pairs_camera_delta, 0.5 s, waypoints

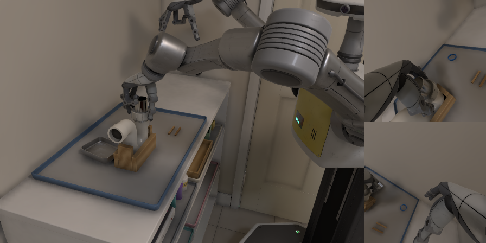R -11 -290 1007, -4 89 46, -93 -20 30, 104, tips 9 -10 133, 26 112 135, 7 113 135, -11 43 72. L -123 -30 901, -4 89 45, 80 30 -53, 64, tips 12 -11 134, 26 -91 136, 7 -90 135, -11 -43 71. Camera 539, 4 -89 -46

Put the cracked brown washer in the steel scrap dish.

R: position x=-1 y=+0 z=+0 thumb thumb_x=+0 thumb_y=+0 thumb_z=+0 index index_x=+0 index_y=+0 index_z=+0 ring ring_x=+0 ring_y=+0 ring_z=+0 | L: position x=-3 y=-1 z=+0 rotation rx=-1.2 ry=+50.4 rz=+25.7 grip=+1 thumb thumb_x=+0 thumb_y=+1 thumb_z=+0 index index_x=+0 index_y=-1 index_z=+0 middle middle_x=+0 middle_y=+0 middle_z=+0 ring ring_x=+0 ring_y=+0 ring_z=+1
